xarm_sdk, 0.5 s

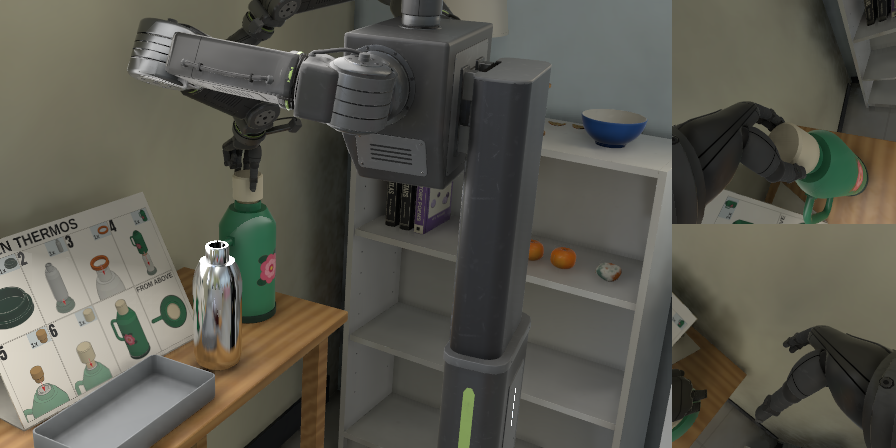R 502 -181 456, 0 0 -100, 100 0 0, 81, tips 13 -11 103, 20 89 104, 5 90 105, -9 33 56, -18 33 50. L 419 -100 285, 0 1 -100, -71 71 1, 52, tips 13 -7 105, 20 -72 105, 5 -72 105, -8 -33 50, -17 -33 45. Base. Camera -392 1389 828, 36 -87 -35, -92 -40 4
right.set_servo_cartesian([502.0, -181.1, 455.5, -179.9, 0.0, 89.9])
right.set_gripper_position(850)
right.move_thumb(12.6, -10.6, 103.2)
right.move_index(19.9, 88.9, 104.3)
right.move_middle(5.2, 89.6, 105.3)
right.move_ring(-8.7, 33.5, 56.1)
right.move_little(-18.2, 32.9, 50.0)
left.set_servo_cartesian([419.0, -99.8, 285.1, 179.6, 0.1, -134.8])
left.set_gripper_position(552)
left.move_thumb(13.3, -6.8, 104.7)
left.move_index(19.7, -71.7, 105.3)
left.move_middle(4.7, -71.7, 105.2)
left.move_ring(-8.0, -33.4, 49.9)
left.move_little(-17.4, -33.2, 45.0)
base.move(0.0, 0.0, 0.0)

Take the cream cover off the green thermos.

right.set_servo_cartesian([502.3, -181.0, 455.4, -179.8, 0.1, 89.9])
right.move_thumb(12.5, -10.3, 103.3)
right.move_index(20.0, 88.9, 104.3)
right.move_middle(5.3, 89.6, 105.3)
right.move_ring(-8.6, 33.5, 55.5)
right.move_little(-18.0, 32.9, 49.9)
left.set_servo_cartesian([416.7, -98.6, 315.9, 179.5, 0.1, -134.6])
left.set_gripper_position(396)
left.move_thumb(16.0, -47.4, 93.6)
left.move_index(17.9, -50.2, 102.3)
left.move_middle(4.5, -49.0, 98.9)
left.move_ring(-8.1, -33.5, 48.7)
left.move_little(-17.7, -34.2, 43.0)
base.move(-0.1, -0.1, 0.0)
